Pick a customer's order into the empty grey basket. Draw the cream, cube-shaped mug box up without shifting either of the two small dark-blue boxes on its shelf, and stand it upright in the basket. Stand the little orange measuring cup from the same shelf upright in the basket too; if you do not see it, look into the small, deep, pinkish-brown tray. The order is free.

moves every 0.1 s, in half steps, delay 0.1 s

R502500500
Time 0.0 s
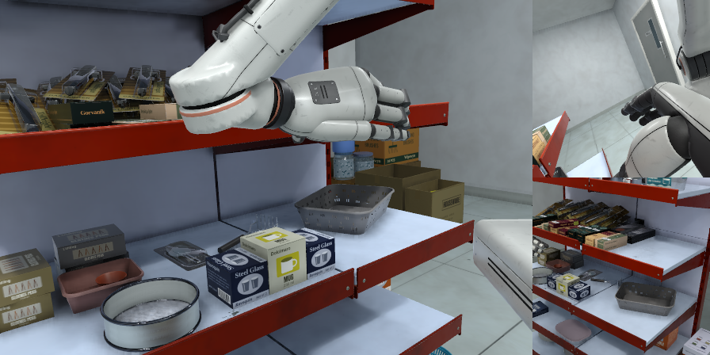C512 R534516424526541587595473484136t521485675i530648677m506649678r482650673l460647646e567438367

Ri499500500m500498500
Ri497500500m500473498r500485502l500497502
Ri494500500m501437479r501441491l502469509
Ri493500499m502423446r502416458l509424494
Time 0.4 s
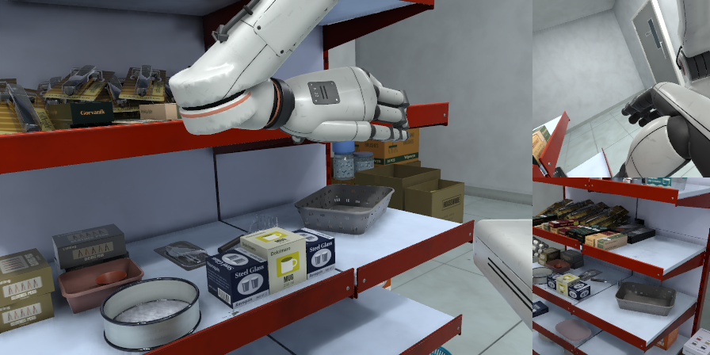C512 R534516424526541587595473484127t521485675i527648677m506616674r482626674l461638650e567439367

Rm503445439r503430425l510414454
Rm502478457r502469440l506446436
Rr501494470l501486452
R504498502m500499491r501500495l500501478
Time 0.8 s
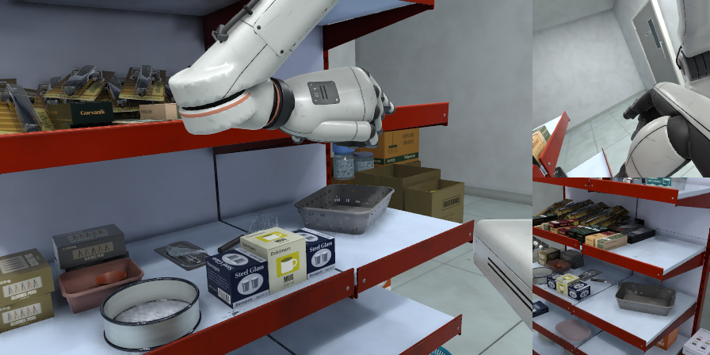C512 R533516424526541587595473484097t521484675i522643678m509562613r485557602l469553598e567439367

Ri500501500m500500494r501500493l501502491
R500498506498496500500t500506501i500496500l501501495
R494496510494490500500t500511501i500490500
R490496516488482502500t500513501i500488500
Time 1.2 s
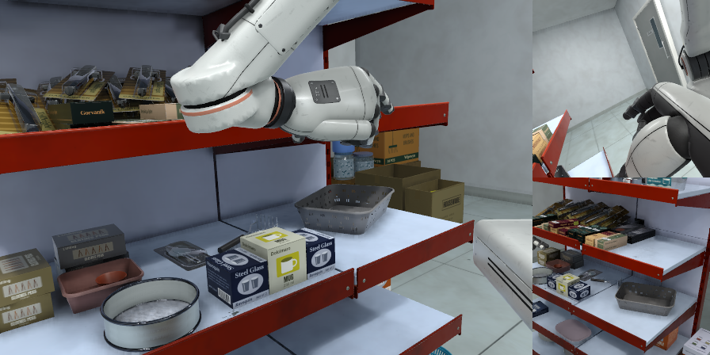C512 R533515425523543587595472488088t522491676i522638678m509562606r486557594l470556585e568438367

R486498520484476502500t500513500i500489499
R484502520482474504500t500512500i500488500
R478508520480472506500t499512500i499488500
R476514518478470506500t500513500i500487500
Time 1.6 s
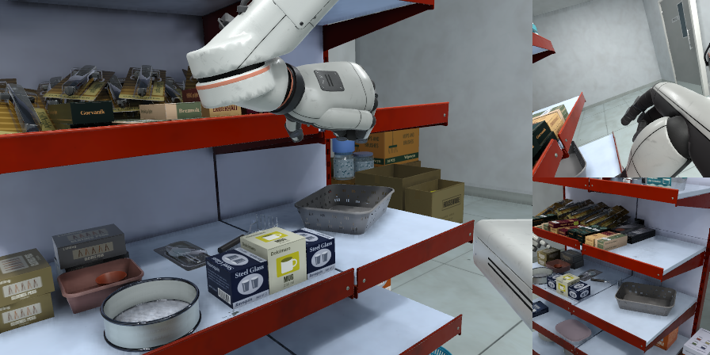C512 R528517429508553585596474507067t522505677i522624678m509562606r486557594l470556584e574434367

R476518516478472508500t500512500i500488500
R474520512476472508500t500511500i500488500
R474524508476472508500t500510500i500488500
R474526506476472508500t500510500i500488500
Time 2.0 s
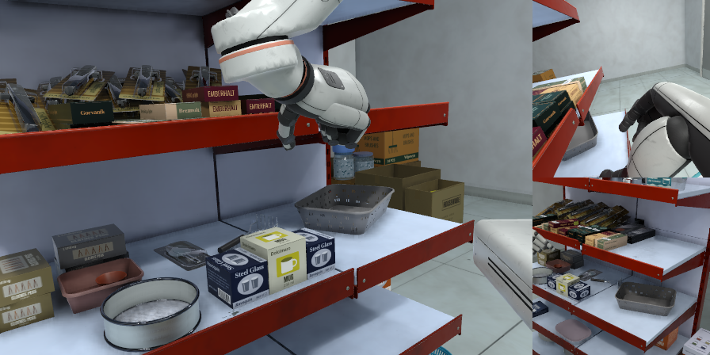C512 R521522432488566574594483531044t521519677i522608678m509562606r486557594l470556584e582429367

R474526504476472508500t500510500i500488500
R474526504476472508500t500510500i500488500
R472526502476470508500t500510500i500488500
R472524502476470508500t500511500i500490500
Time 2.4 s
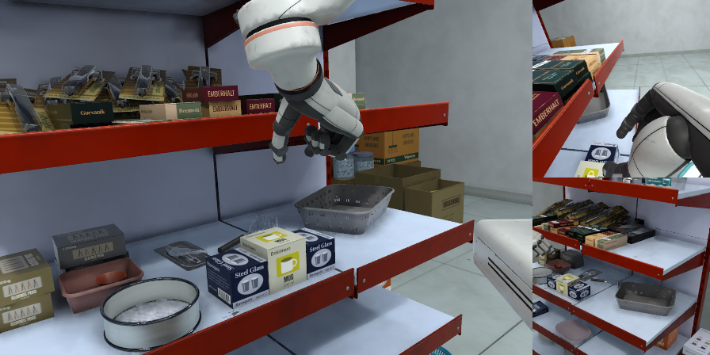C512 R513530432467577555584497554022t521533677i522591678m509562606r486557594l470556584e592425368

R474526502478470506500t500511500i500494500
R476526502478470504500t500511500i500497500
R474526502478470504500t501503499i501494499m500500499r500500499
R474524500480470504500t501514496i502483495m500500496r500501497l500500497
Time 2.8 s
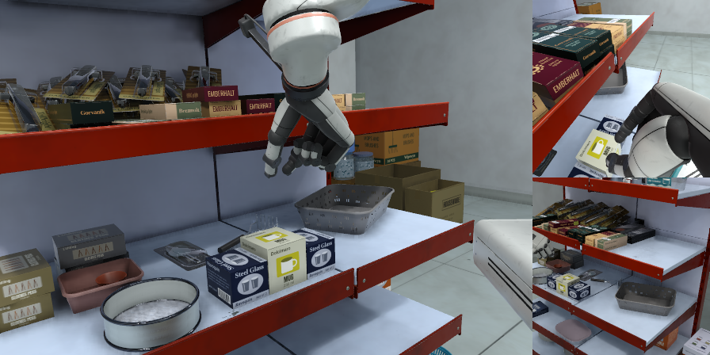C512 R505537431454582533570511570006t522546677i522584678m509562606r486557594l470556584e598424369

R474524500482468504500t500503500i500501500m500499500r499500500l501500500
R474526500482468506500t500508498i501495498m500500499r500500499l500500499
R472526500482468506500t499494502i498510503m500500502r500500502l500500502
R470526500484468506500t500497501r500500501
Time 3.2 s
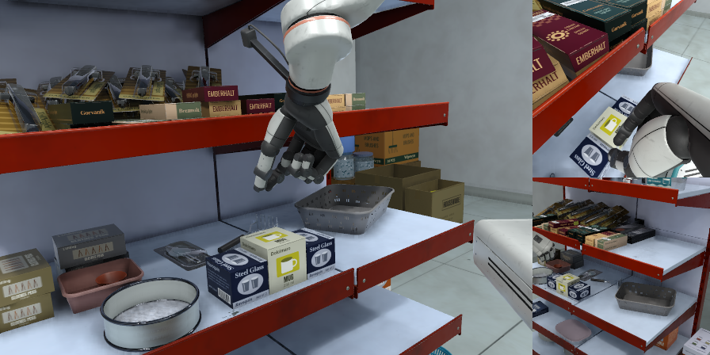C512 R498543429445583510551524582000t522552675i523578676m509562604r486557593l470556583e600423371

R470528502486466506500
R468528504488466506500t500499501
R466530504488466508500i500501500
R462530506490466510500
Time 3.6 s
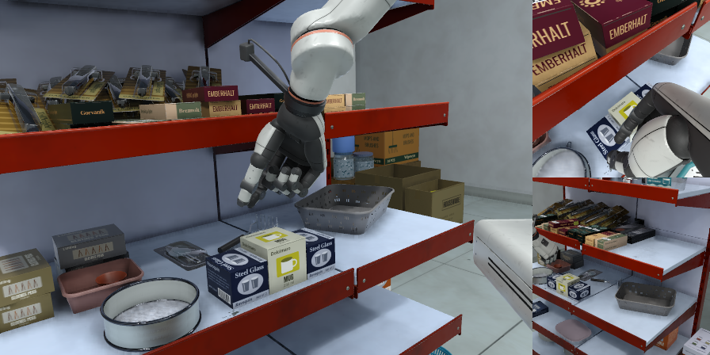C512 R490550428441580487528535589004t522548677i522584678m509562605r486557594l469556585e597424375

R458532507494466512500
R456530509498470514500
R458528511500476514500
R462524510502480512500
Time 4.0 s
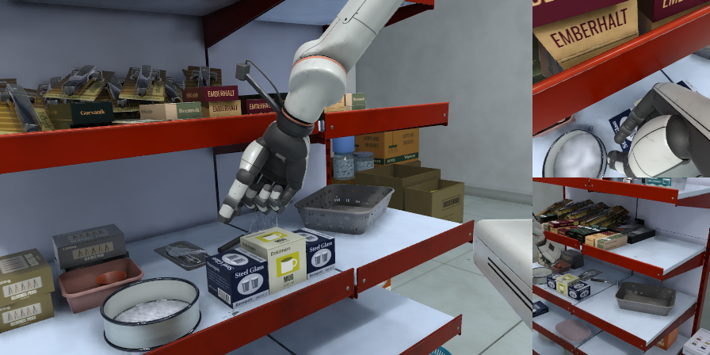C512 R481556428439574472506539592004t522548677i522584678m509562605r486557594l469556585e591427380

R468518512504484510500
R476512510504490508500
R482510508502492506500
R482508508504494506500
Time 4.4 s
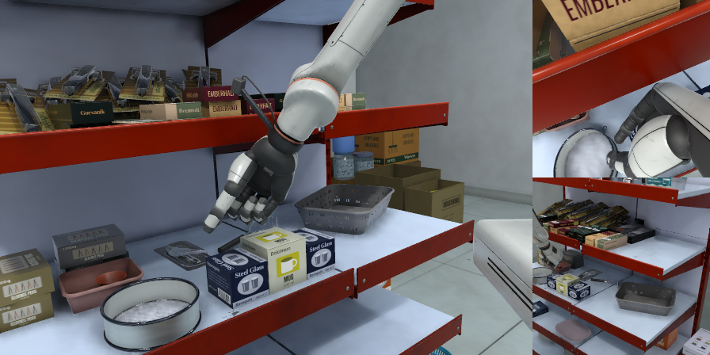C512 R474560429437571467493537593004t522548677i522584678m509562605r486557594l469556585e584431385

R482508510504494506500
R482508508506496506500
R478510508506496508500
R464514512512494512500
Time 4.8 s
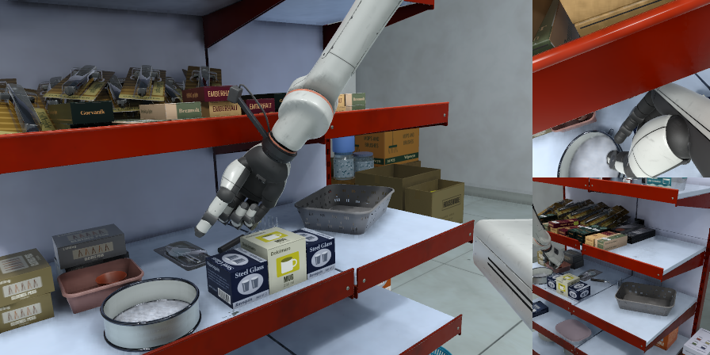C512 R469562431436569466487534593004t522548677i522584678m509562605r486557594l469556585e580433387

R454522517516492514500
R444526521520492516500
R432528525526496516500
R422530531530500516500
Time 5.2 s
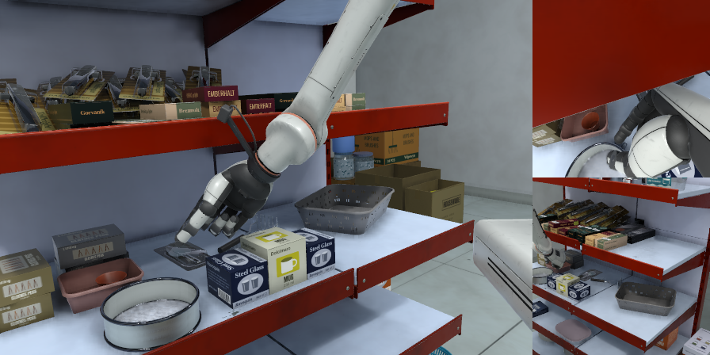C512 R455568436431566472478517596004t522548677i522584678m509562605r486557594l469556585e568443392

R420530531532504512500
R424528531532506510500
R430524527530508506500
R434522527526510504500
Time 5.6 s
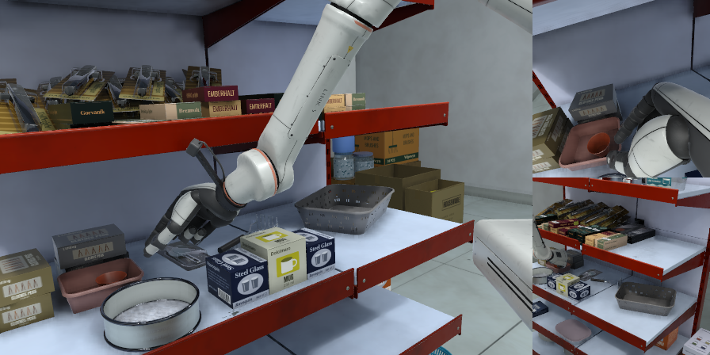C512 R439574443427567487479495598004t522548677i522584678m509562605r486557594l469556585e557454394

R438516525520510502500
R446516525516512500500
R450514523514512498500
R462510516510508498500
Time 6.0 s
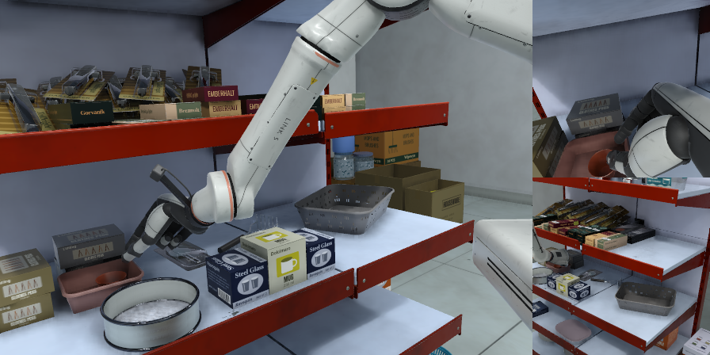C512 R425579451427568504486480597004t522548677i522584678m509562605r486557594l469556585e546470393

R482502508
R496498500502502500500
hold
hold
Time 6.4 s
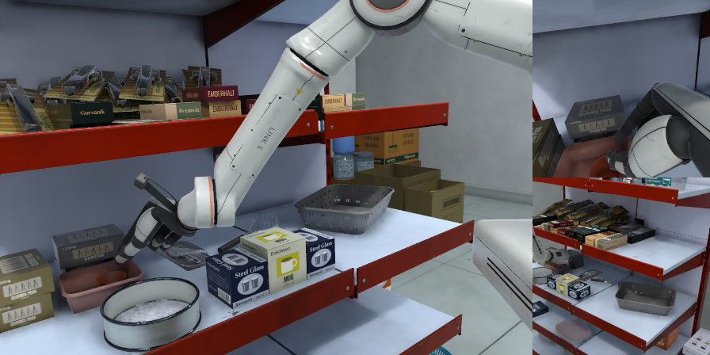C512 R423580453428569506488478597004t522548677i522584678m509562605r486557594l469556585e544472393

R492502502502504498500
R482506504504506494500
R476516508502508488500
R476522516498510484500
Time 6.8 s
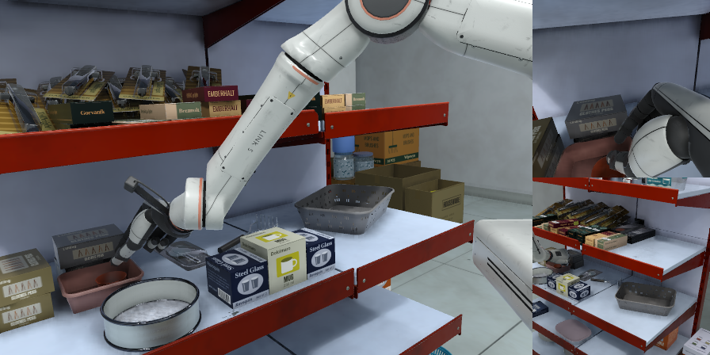C512 R420581454430571510490477597004t522548677i522584678m509562605r486557594l469556585e543475392

R482526516494508484500
R492526510492504486500
R498524506490502488500
R500520504490502492500
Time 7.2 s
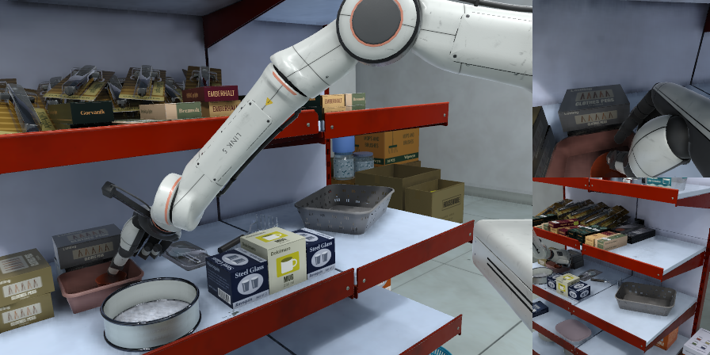C512 R417589457440580508493485599004t522548677i522584678m509562605r486557594l469556585e540483393

R500518500490502492500
R500514498492500494500
R500510496494500496500
R500508496494500496500
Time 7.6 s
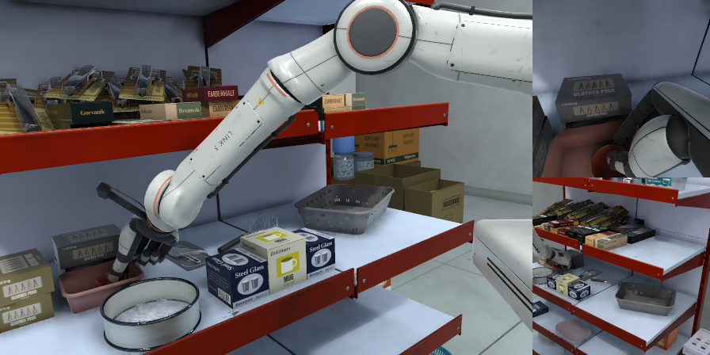C512 R416593457444583503493491599004t522548677i522584678m509562605r486557594l469556585e539486393

hold
hold
hold
Rt500506500i501495500
hold
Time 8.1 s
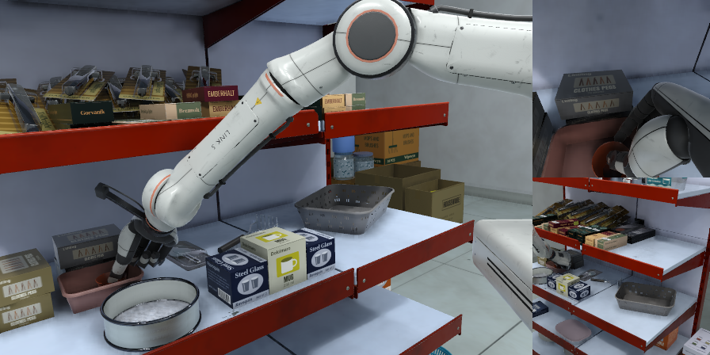C512 R416594456445584501493493600003t522549677i523583678m509562605r486557594l469556585e539487394

Rt500506500i501494500
Rt500506500i500495500
Rt500505500i500495500
Rt500502499i500497499
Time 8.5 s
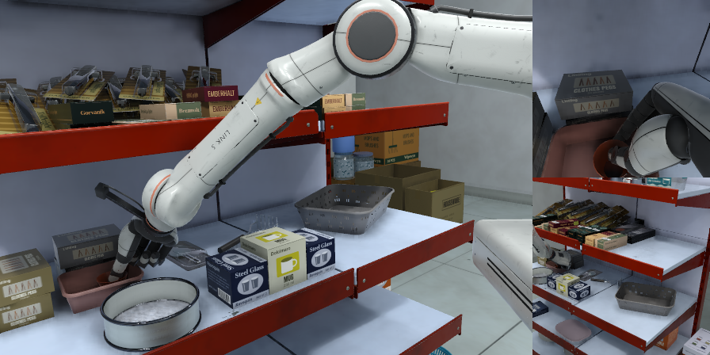C512 R416594456445584502493493600000t522555678i523578679m509562605r486557594l469556585e539487394

Rt500505497i501494497m500500498r500501498l501500498
Rt501509496i502491496m500499495r500500496l501501496
Rt501510497i502491497r500500496
Rt500509497m500500495r500500496l501501496
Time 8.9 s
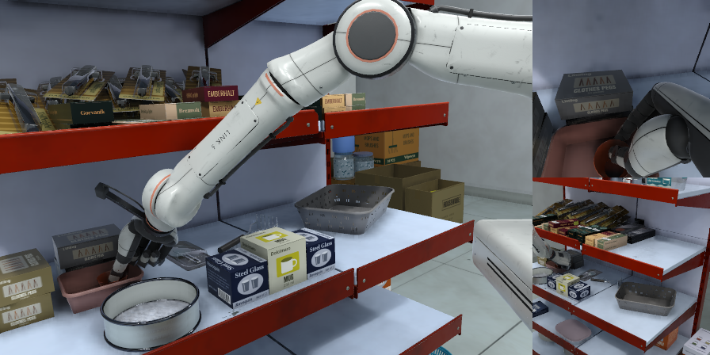C512 R416594456445584501493493600000t522556676i524576678m509561601r486557591l470557581e539487394

Ri501491497m500500495r500500496l501501497
Rr500500496l501501497
Rm500500496r500501496l500501497
Rm500500496r500501496l500500497
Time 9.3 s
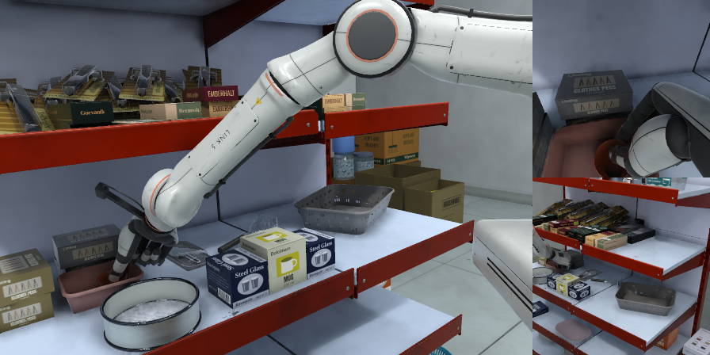C512 R416594456445584501493493600000t522556676i523576678m509562596r486557586l470558577e539487394

Rm500500496r500501496l500501497
R506498500m500500496r499501496l500501497
hold
Rm500501497r499502498l500501498
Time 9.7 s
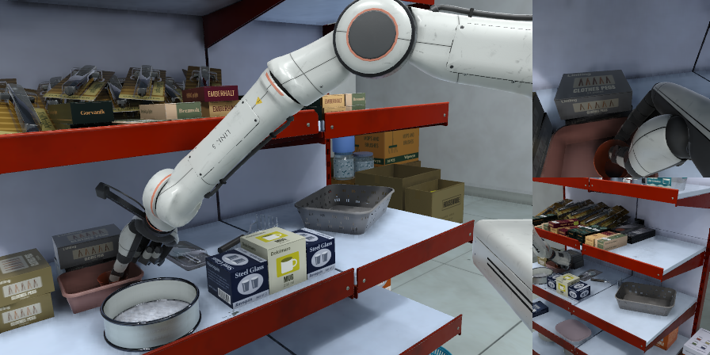C512 R417593456445584501493493600000t522556676i523576678m509562591r486558581l469559574e539486394

hold
Rm500502498r500502499
hold
R504492500504500502500
R506484502508500506500
R508476502512500508500
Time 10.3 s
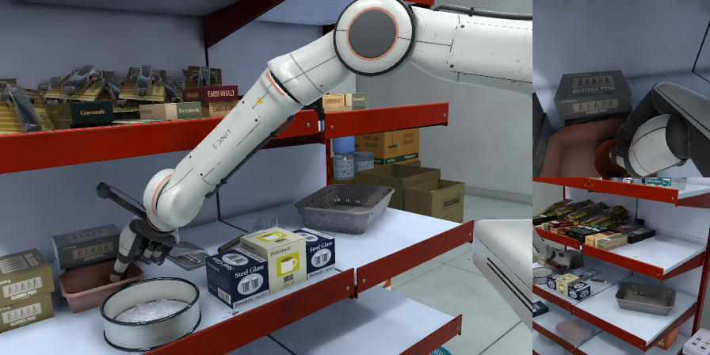C512 R417593456445583502493492599000t522556676i523576678m509564589r486560580l469560572e539486393

R510470502516500510500
R510462502520500514500
R512456504520500516500
R518460510518498514500
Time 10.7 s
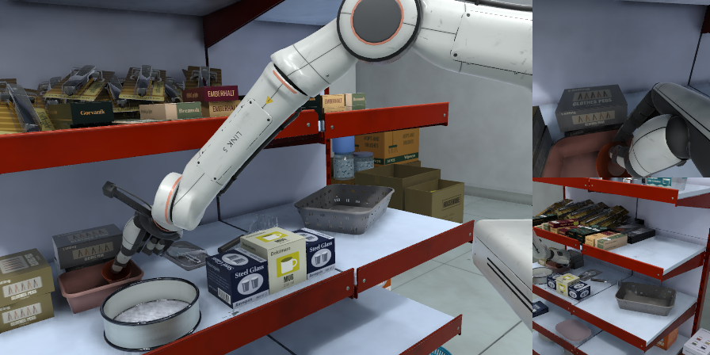C512 R418586457439578512493480598000t521556676i523575678m509564589r486560580l469560572e540481392

R526464518516498512500
R534474524512500510500
R534480524508500508500
R522490516504500504500
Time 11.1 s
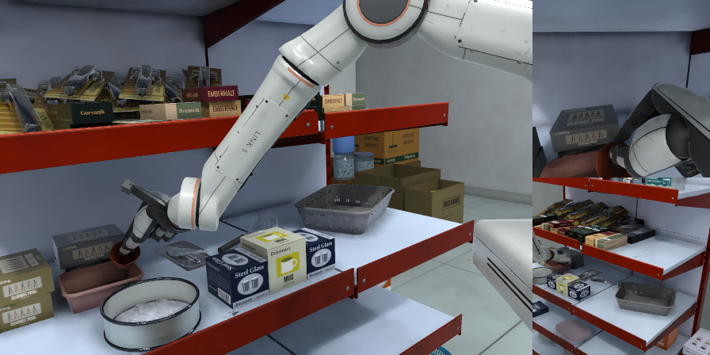C512 R423578461432570520495467594000t521556676i523575678m509564589r486560580l469560572e543476393

hold
hold
R502498500
hold
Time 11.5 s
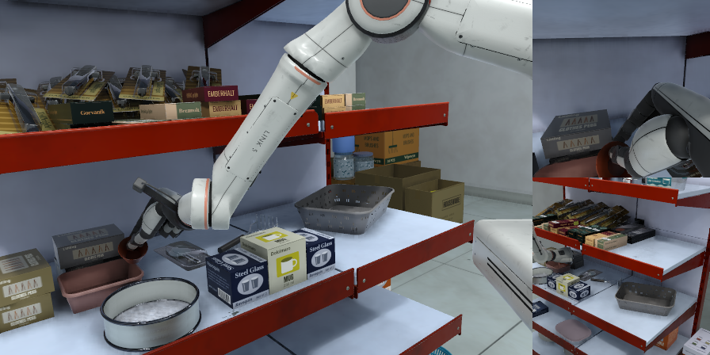C512 R425577463431569522495466594000t521556676i523575678m509564589r486560580l469560572e543474394

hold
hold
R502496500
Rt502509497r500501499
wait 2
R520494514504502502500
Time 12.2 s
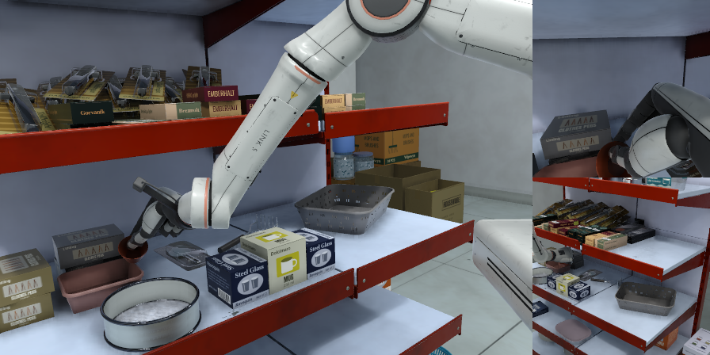C512 R425577463431569522495466594000t521556676i523575678m509564589r486561579l469560572e544474394

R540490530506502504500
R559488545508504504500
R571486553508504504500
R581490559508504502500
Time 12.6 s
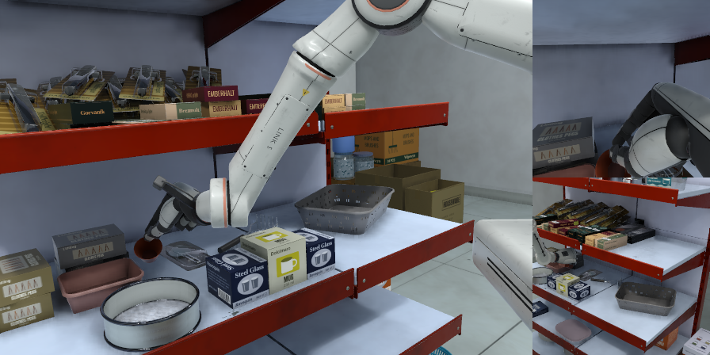C512 R435575471430566527498461592000t522558675i524573677m509564589r486561579l469560572e546471396

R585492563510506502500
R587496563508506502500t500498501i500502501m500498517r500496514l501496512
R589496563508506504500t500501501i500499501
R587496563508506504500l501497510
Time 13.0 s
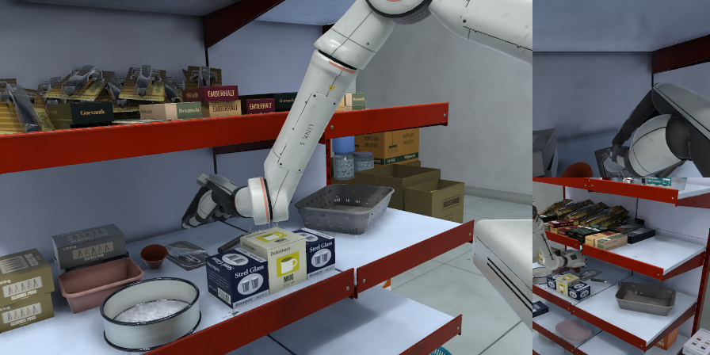C512 R456573486430563534503455589000t521556676i523576678m509562602r486557590l470556582e554466406

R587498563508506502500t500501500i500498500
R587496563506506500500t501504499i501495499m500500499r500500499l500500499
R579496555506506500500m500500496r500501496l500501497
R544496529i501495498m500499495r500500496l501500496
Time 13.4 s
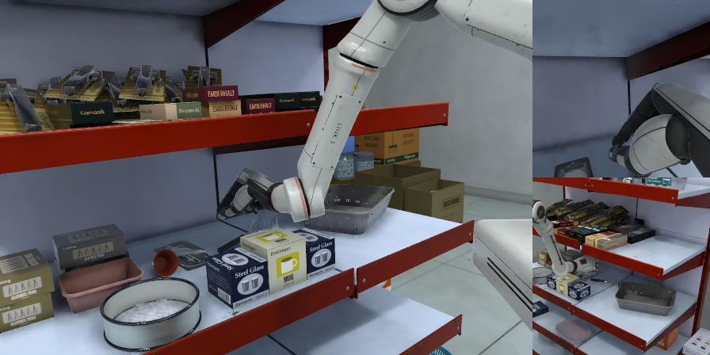C512 R475573500431560540506450586000t521557677i524574679m509562604r486557592l470556583e561464414

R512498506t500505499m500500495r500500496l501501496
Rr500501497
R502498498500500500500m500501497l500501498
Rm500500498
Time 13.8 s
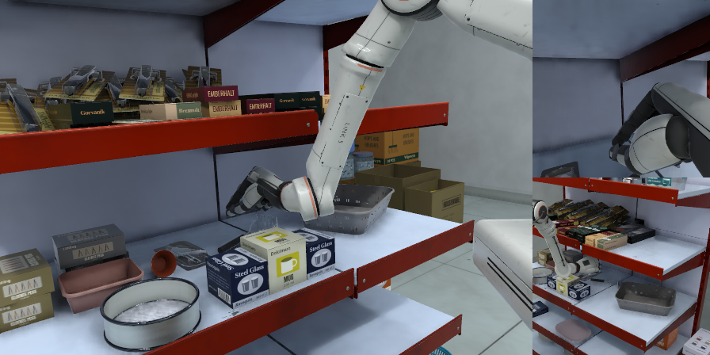C512 R476573501431560540507450586000t521558677i524575678m509562599r486558587l470557579e561464414

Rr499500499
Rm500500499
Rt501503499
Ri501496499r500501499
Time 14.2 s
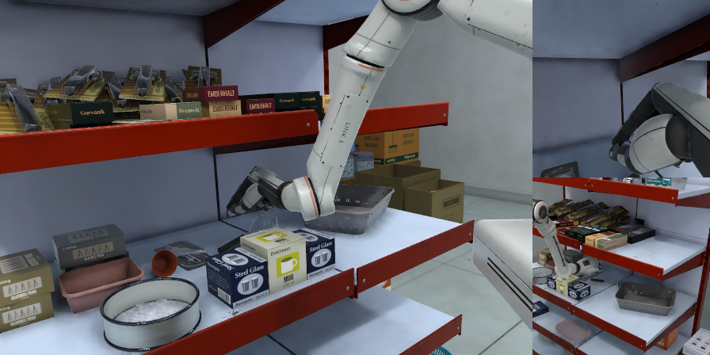C512 R476572501431560540507450586000t521558677i524575678m509562597r486558587l470557578e561464415

R498496492502498498500t500502498i500497499m500500501r500501500
R490496480502492494500t500496499i499504500m500499504r500500503l501500502
R484498466504486488500t500489500i498512500m500499507l500500504
R479498454508482482500t500488500i498514500m500500507r500500503
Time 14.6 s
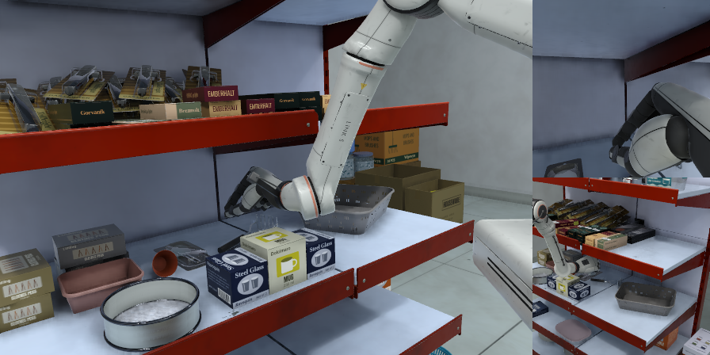C512 R474573497432563537499448586000t521553676i523579678m509561601r486558589l470557580e561463413

R475496446510480480500i499510500m500500503r500500503
R473496442510478480500m500500502r500500503l500500502
R473498440510476480500t500499500
R473500442512476480500r500499502l501499501
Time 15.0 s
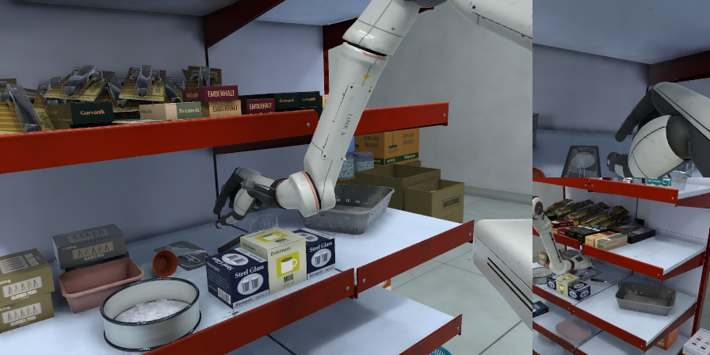C512 R469573486436570533480444580009t521545676i522588678m509562605r486558592l469557583e561460410

R473502444512476480500t500501501l501499501
R473502444514474480500
R471502450516474482500
R469506454516476484500
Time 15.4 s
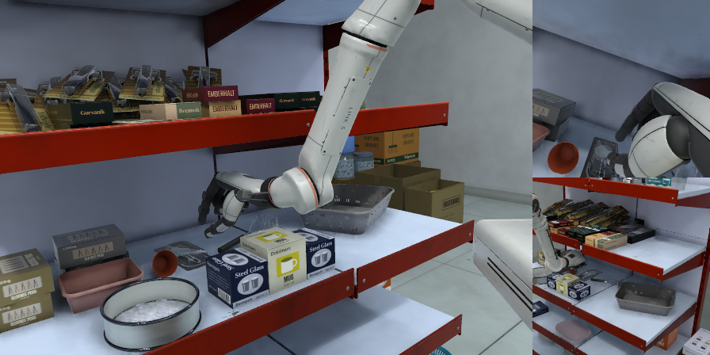C512 R462574473443577529454441567008t521545677i522588678m509562606r486557593l470556584e561457406

R463508458518476486500
R462508464520476488500
R456510475520476488500
R450512485520478490500
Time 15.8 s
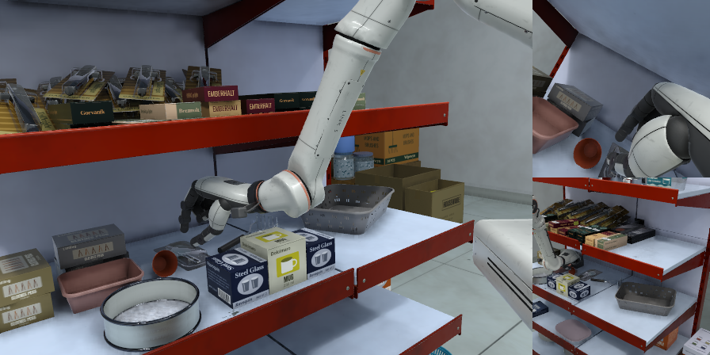C512 R453577465446579531437439548008t521546677i522588678m509562606r486557593l470556584e558460404

R452514495518480494500
R458514503516486496500
R470510506510490498500
R488504502504496500500
